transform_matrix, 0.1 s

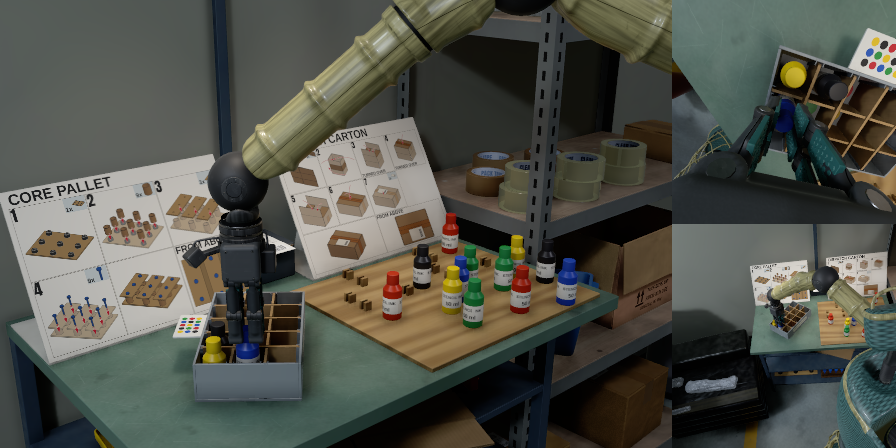R 888 37 111, -1 0 -100, 36 -93 -1, 19. Base. Camera 368 1042 670, 33 -88 -33, -94 -35 0
matrix: 0.932 0.363 -0.014 0.888 0.363 -0.932 0.001 0.037 -0.012 -0.006 -1.000 0.111; gripper: 0.019
base: 0.000 0.000 0.000

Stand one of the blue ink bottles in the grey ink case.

matrix: 0.932 0.363 -0.009 0.888 0.363 -0.932 0.001 0.037 -0.008 -0.005 -1.000 0.097; gripper: 0.015
